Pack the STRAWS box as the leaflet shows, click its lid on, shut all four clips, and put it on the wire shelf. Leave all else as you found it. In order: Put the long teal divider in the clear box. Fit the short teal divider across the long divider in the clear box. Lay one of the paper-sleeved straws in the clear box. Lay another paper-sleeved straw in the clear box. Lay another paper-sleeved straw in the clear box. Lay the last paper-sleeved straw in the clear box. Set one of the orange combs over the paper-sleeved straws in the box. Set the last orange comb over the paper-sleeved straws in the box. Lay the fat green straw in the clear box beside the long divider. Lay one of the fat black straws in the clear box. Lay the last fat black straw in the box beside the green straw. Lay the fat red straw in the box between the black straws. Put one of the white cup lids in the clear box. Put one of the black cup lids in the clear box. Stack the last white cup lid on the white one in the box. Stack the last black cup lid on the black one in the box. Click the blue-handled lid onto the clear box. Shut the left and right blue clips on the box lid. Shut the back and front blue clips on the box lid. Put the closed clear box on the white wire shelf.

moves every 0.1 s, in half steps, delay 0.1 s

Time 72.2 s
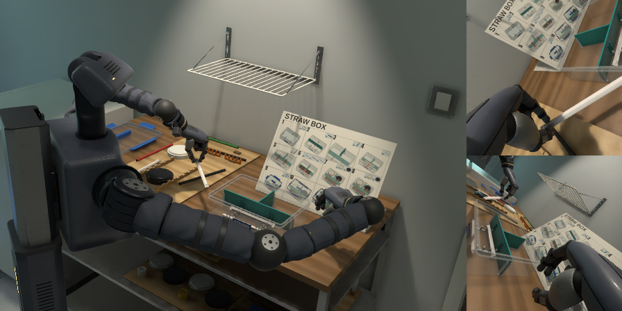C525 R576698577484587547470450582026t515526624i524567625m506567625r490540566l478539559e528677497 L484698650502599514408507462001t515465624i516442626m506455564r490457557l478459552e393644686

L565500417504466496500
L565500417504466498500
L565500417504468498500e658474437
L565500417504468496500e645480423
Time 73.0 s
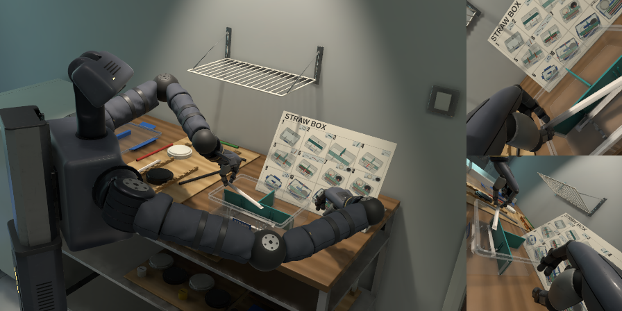C525 R577698577484587547471450582026t515526624i524567625m506567625r490540566l478539559e528677497 L509700617497598520435514425001t515465624i516442626m506455564r490457557l478459552e454636656

L526528469502482498500
L509530489500492498500
L500520498
hold
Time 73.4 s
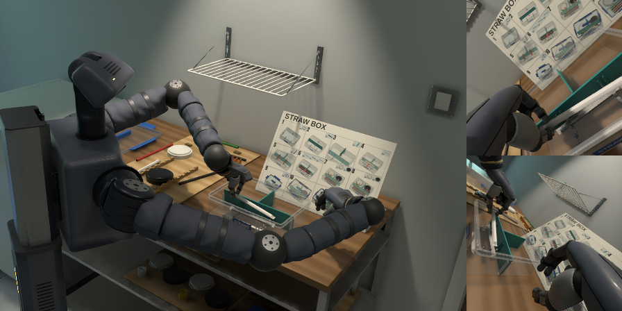C525 R576698577484587547470450582026t515526624i524567625m506567625r490540566l478539559e528677497 L512706613497598520442515420001t515465624i516442626m506455564r490457557l478459552e460639649

hold
hold
L500514500502498496500
L498530502505496492500
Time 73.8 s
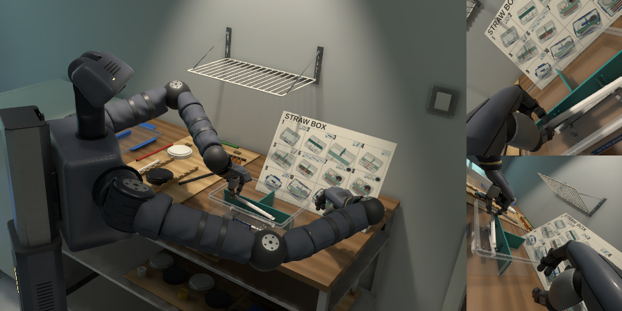C525 R576698577484587547470450581026t515526624i524567625m506567625r490540566l478539559e528677497 L512707613498598521443516420001t515465624i516442626m506455564r490457557l478459552e460639649

L498536500509498495500
L498534498508498499500
L500524498508498503500
L500516500506500505500
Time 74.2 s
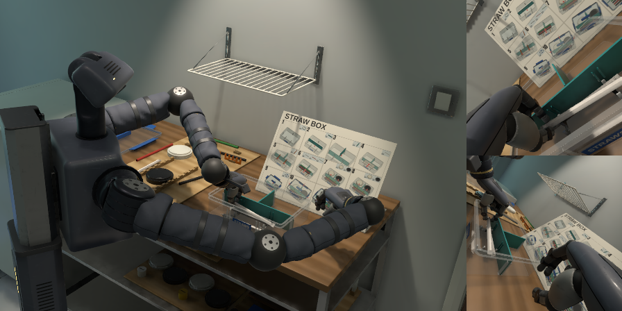C525 R576698577484587547470450581026t515526624i524567625m506567625r490540566l478539559e528677497 L512714613499596527444521420001t515465624i516442626m506455564r490457557l478459552e463644646

hold
Lt501495499i501507498
Lt500498499i500502499
Lt500501500i500499500
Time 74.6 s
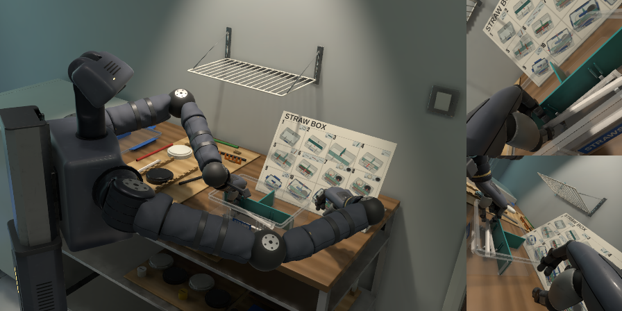C525 R576698577484587547470450581026t515526624i524567625m506567625r490540566l478539559e528677497 L512715613498596527444521420002t515466624i516442626m506455564r490457557l478459552e464644646

Lt500502500i500497500
Lt500503500i499496500
Lt500504500i499496500
Lt500502500i499496500m500500502r500501502l500501501
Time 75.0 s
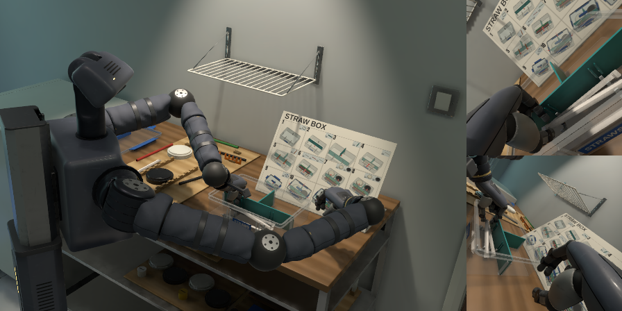C525 R576698577484587547470450581026t515526624i524567625m506567625r490540566l478539559e528677497 L512715613498596527444521420007t515469624i515439626m506455564r490457557l478459552e464644646

Lr500500503l501502503
hold
Lm500500502r500500502l500500502
Lm500500502l500500501
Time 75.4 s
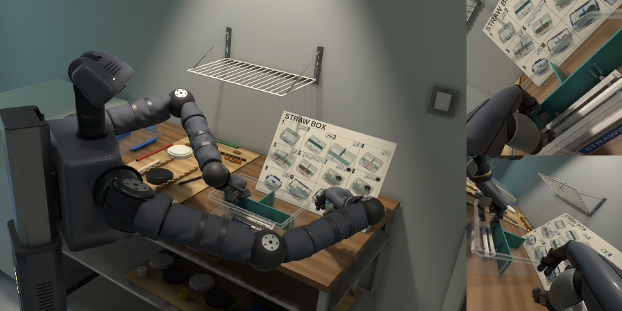C525 R576698577484587547470450581026t515526624i524567625m506567625r490540566l478539559e528677497 L512715613498596527444521420009t515469624i515436626m507455567r490458561l478460555e464644646

Lm500500502r500501501
Lm500500502r500501501
L500498498
L500488496m500501501e501486494
L501474492t501500500m500501501
L499462494m500500502r500500502l500500502
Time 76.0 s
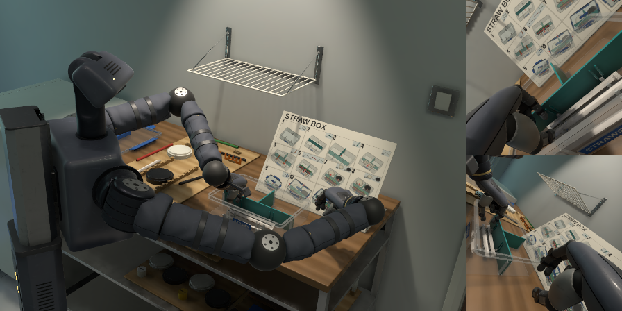C525 R576698577484587547470450581026t515526624i524567625m506567625r490540566l478539559e528677497 L512712612498596527444521420008t515469624i515436626m507456569r490459561l478461556e464642645

L496454500t500499500i500504499m500501505r500501505l500500504
L486446517498510502500i501503499m500500502r500500502l500500502
L472444533498522504500m500500502r500500502l501500502
L459460548496530504500t500499500m499500502r500500501
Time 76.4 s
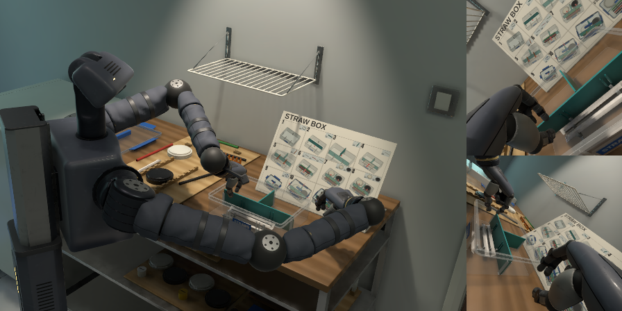C525 R577698577484587547471450581026t515526624i524567625m506567625r490540566l478539559e528677497 L509701615499596527437520425006t515468624i516439625m507456572r490459565l478461559e458635651

L448478557493534505500e415474583
L439490566493534505500e396482587
L434496573496532504500i499500500e380496590
L431500577496532504500e362510586
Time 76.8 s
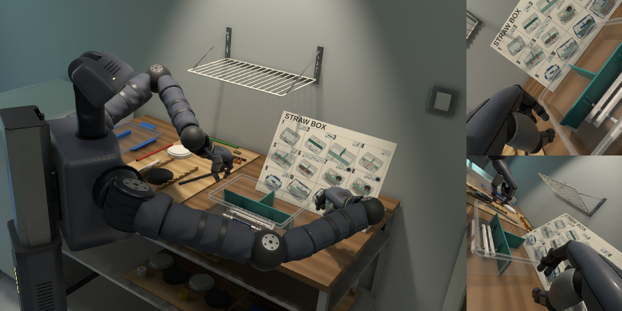C525 R577698577484587547471450581026t515526624i524567625m506567625r490540566l478539559e528677497 L495698631502597522418515445005t515468624i516439625m506457574r490460566l479461559e435631671

L431500577493532505500e347518574
L430500575493532505500e335530561
L430498575494532503500e325540541
L430498575496532504500
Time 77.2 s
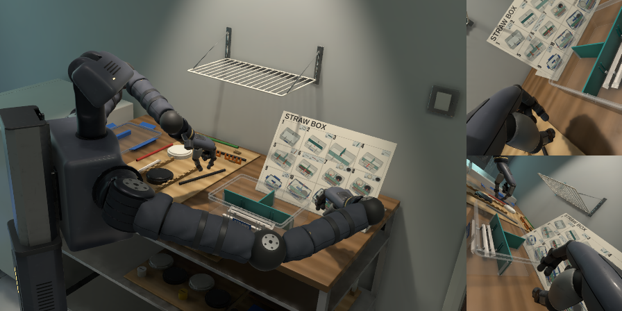C525 R576698577484587547471450581026t515526624i524567625m506567625r490540566l478539559e528677497 L482698646504598518407510464005t515468624i515439625m506457574r490460566l479461559e400637685

L431498577495534506500
L431500577495534506500
L431500577496532504500
L431500577493532505500
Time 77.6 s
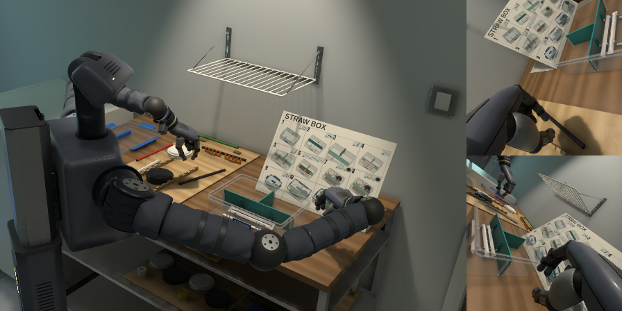C525 R576698577484587547470450581026t515526624i524567625m506567625r490540566l478539559e528677497 L465698665504599512401506490005t515468624i515439625m506457574r490460566l479461559e365652682

L431498577495534506500
L431498577496534504500
L431500577495534506500
L434502575495534506500e472528479
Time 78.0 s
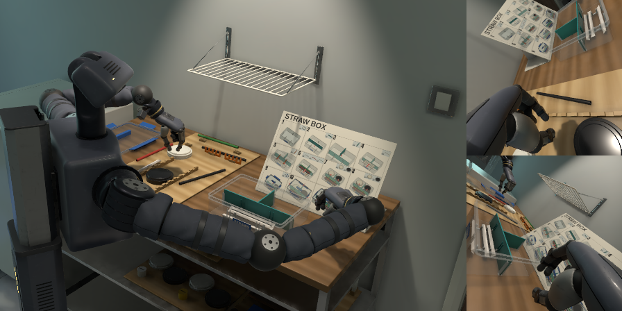C525 R576698577484587547470450581026t515526624i524567625m506567625r490540566l478539559e528677497 L450698681503600507401502515005t515468624i515439625m506457574r490460566l479461559e348662674

L438506572495534506500e487522489
L445518562495536506500
R500500500 L452532553495536506500
L466550539495532506500
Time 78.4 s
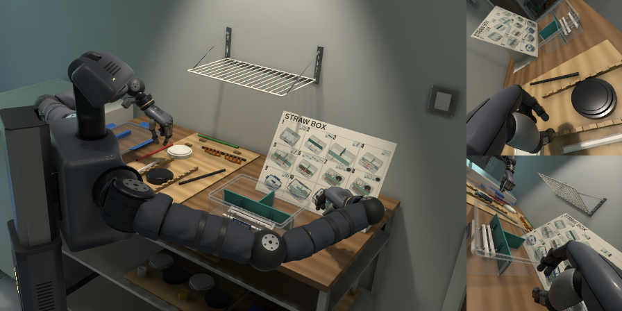C525 R576698577484587547470450581026t515526624i524567625m506567625r490540566l478539559e528677497 L439702693502600503407501537005t515468624i515439625m506457574r490460566l479461559e346665672

L479558526498528504500
L491552513498520504500
L498538504500510502500
L498520500
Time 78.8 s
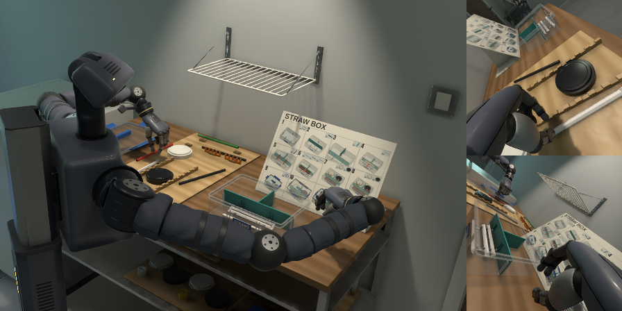C525 R576698577484587547470450582026t515526624i524567625m506567625r490540566l478539559e528677497 L437713697500600500414500551005t515468624i515439625m506457574r490460566l479461559e349663674

hold
hold
hold
L504512502
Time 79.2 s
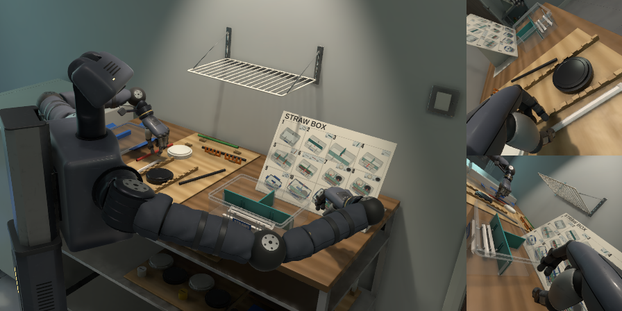C525 R576698577484587547470450581026t515526624i524567625m506567625r490540566l478539559e528677497 L436713697500600501414500551005t515468624i515439625m506457574r490460566l479461559e349663674

L506524505
L506528505
L504526504
L500524502498500500500
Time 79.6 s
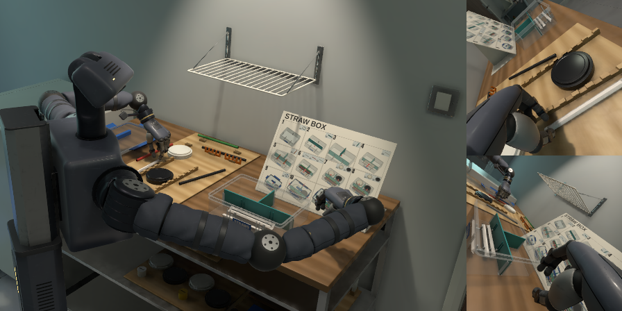C525 R576698577484587547470450581026t515526624i524567625m506567625r490540566l478539559e528677497 L437720698500600500414500551005t515468624i515439625m506457574r490460566l479461559e350662675

L498520502
L500512500
hold
hold
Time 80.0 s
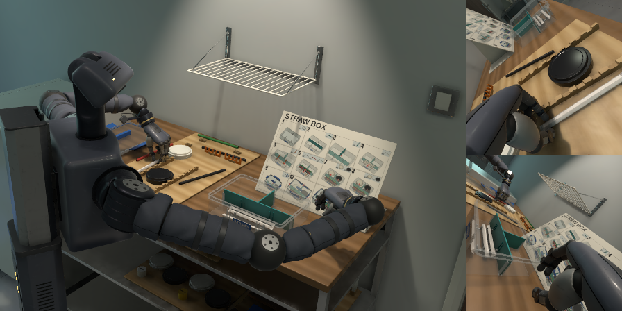C525 R576698577484587547470450581026t515526624i524567625m506567625r490540566l478539559e528677497 L437721698500600500414500551006t515468624i515439625m506457574r490460566l479461559e351662675

Lt500496500i500503500
Lt500495500
Lt500494500i501504500
Lt500493499i501504500
Lt500492499i501504500
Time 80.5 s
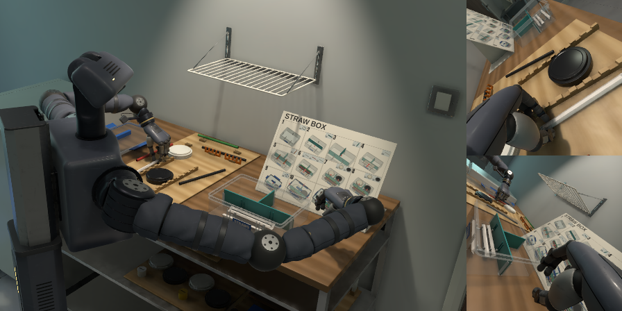C525 R576698577484587547470450581026t515526624i524567625m506567625r490540566l478539559e528677497 L437721698500600500414500551003t515467625i516442626m506457574r490460566l479461559e351662675

Lt500494498i500502499
Lt501489497i501506498m501500497r500500498l500500498
Lr500500497
Lt501489497i501507498m500500497l501500497
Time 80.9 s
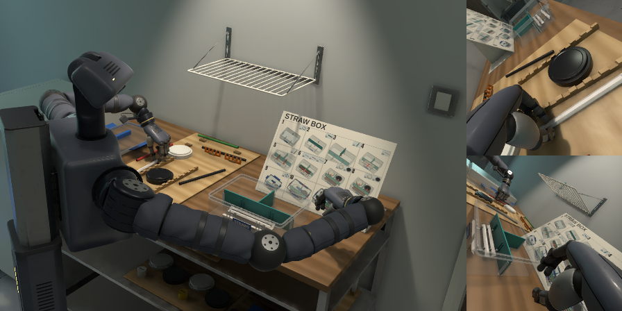C525 R576698577484587547470450581026t515526624i524567625m506567625r490540566l478539559e528677497 L437721698500600500414500551002t515466625i517443625m506457572r490460564l479461558e351662675

Lm500500497r500500497
Lm500500497r500500497l501500498
Lm500500497l500500498
Lm500500497r500500497l500500498
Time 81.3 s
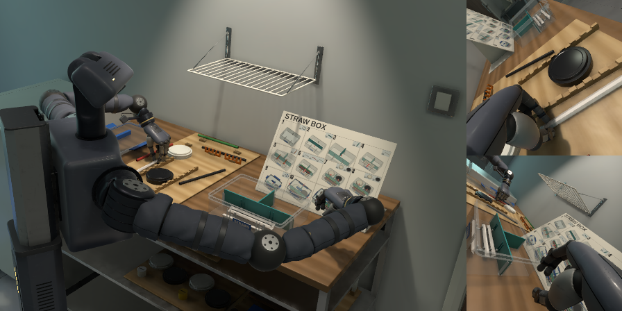C525 R576698577484587547470450581026t515526624i524567625m506567625r490540566l478539559e528677497 L437721698500600500414500551001t515466625i516444625m506456568r490460560l479461555e351662675

hold
L500502500m500500497r500499498l500499498
L500500500
L500498500
L500496500m500499499r499499499l500499499
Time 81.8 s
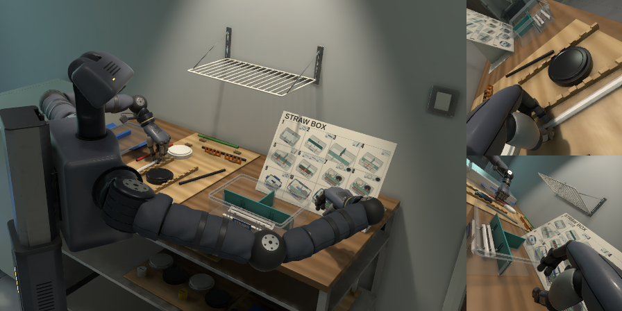C525 R576698577484587547471450581026t515526624i524567625m506567625r490540566l478539559e528677497 L437721698500600500414500551001t515466625i516443625m506456565r490459559l479460553e351662675

L500494500
L500488500
L500474498500496500500
L502458498502492502500
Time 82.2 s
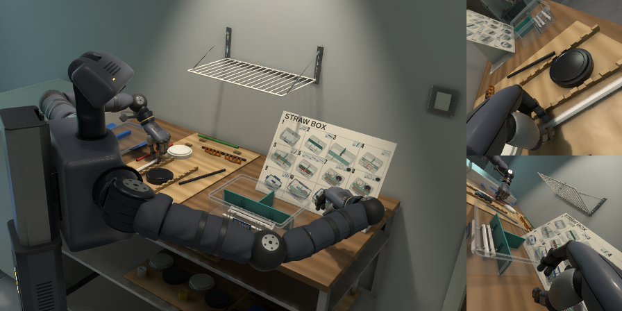C525 R576698577484587547471450582026t515526624i524567625m506567625r490540566l478539559e528677497 L437718698500600500413500550001t515465625i516443625m506455565r490458558l478459552e350662675

L507440495502482502500
L512428485502474504500
L523432470502468504500
L535444459503466506500
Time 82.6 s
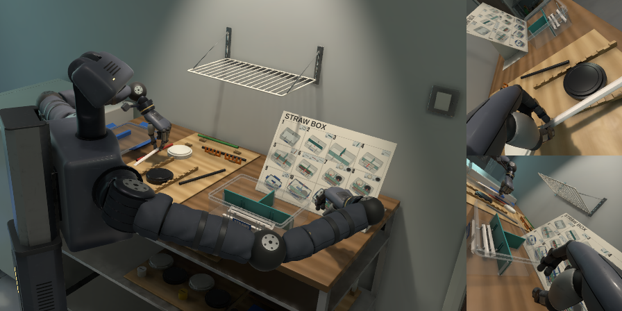C525 R576698577484587547470450581026t515526624i524567625m506567625r490540566l478539559e528677497 L441703693497600501405496530001t515465625i516443625m506455565r490458558l478459552e348663674

L546462445503466506500
L558478432502466504500
L564490424502466504500
L565498422502468504500
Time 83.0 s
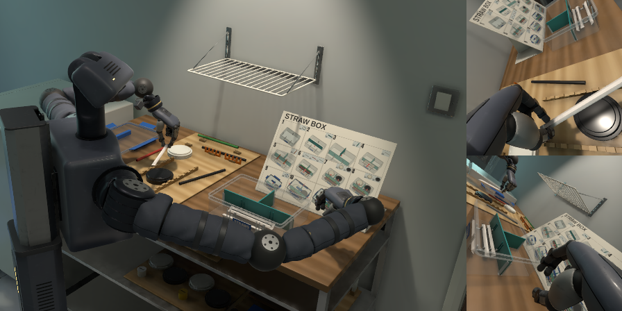C525 R576698577484587547470450581026t515526624i524567625m506567625r490540566l478539559e528677497 L453698678492600502401492506001t515465625i516443625m506455565r490458558l478459552e353659677

L565500420502468504500
L567500421502468504500e579456533
L567500423502468504500e595444530
L567500423502466502500e608440524
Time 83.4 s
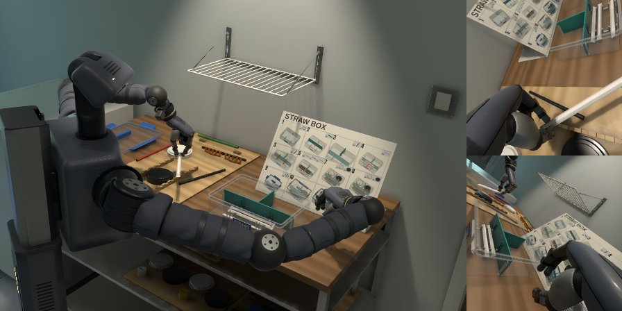C525 R576698577484587547470450582026t515526624i524567625m506567625r490540566l478539559e528677497 L466698663488599502402489485001t515465625i516443625m506455565r490458558l478459552e371649684

L565500420502466502500
L565500420502468504500
L567500423502468504500
L567500423502466504500
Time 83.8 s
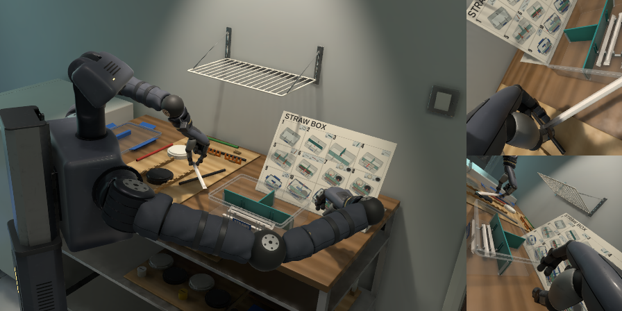C525 R576698577484587547470450582026t515526624i524567625m506567625r490540566l478539559e528677497 L480698646485599501409486461001t515465625i516443625m506455565r490458558l478459552e400637684

L565500422502468504500e641456461
L565500420502468504500e636462448
L565498422502468504500e627470437
L565500422502468504500
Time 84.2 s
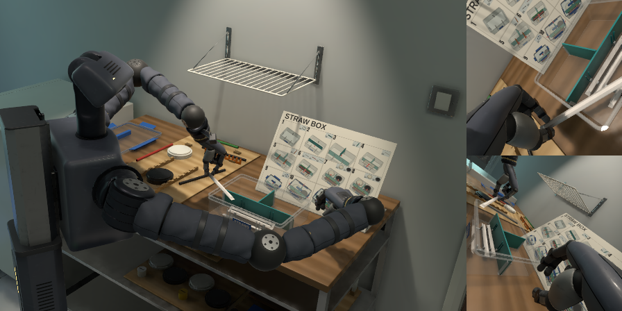C525 R576698577484587547470450582026t515526624i524567625m506567625r490540566l478539559e528677497 L496698627481598498424484438001t515465625i516443625m506455565r490458558l478459552e430629673

L562502426504466504500
L558508432504466504500
L551516441502470502500
L539524452502476502500
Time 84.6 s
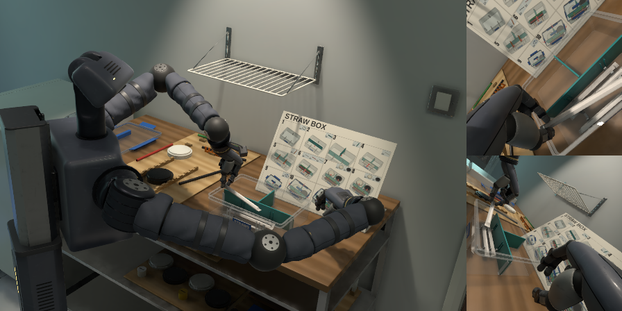C525 R577698577484587547471450581026t515526624i524567625m506567625r490540566l478539559e528677497 L508701612479598495441483421001t515465625i516443625m506455565r490458558l478459552e451629657

L523530472502484502500e539510460
L509530491500492500500
L502516498
hold
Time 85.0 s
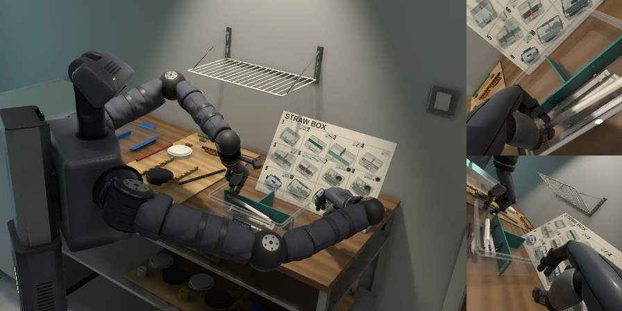C525 R576698577484587547470450582026t515526624i524567625m506567625r490540566l478539559e528677497 L510706609479598494446483418001t515465625i516443625m506455565r490458558l478459552e456632651

hold
hold
L498516502496498502500
L497532506492496503500
L499538506493494505500
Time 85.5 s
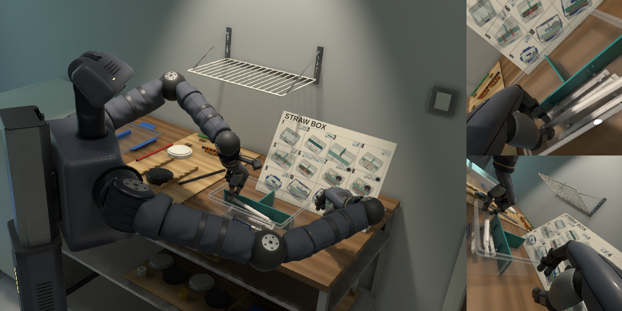C525 R576698577484587547470450581026t515526624i524567625m506567625r490540566l478539559e528677497 L510708609478597492447481417001t515465625i516443625m506455565r490458558l478459552e456634653

L500536504495494506500
L500526500499498506500
L500514498503500506500t503491497r500499499
L500508498
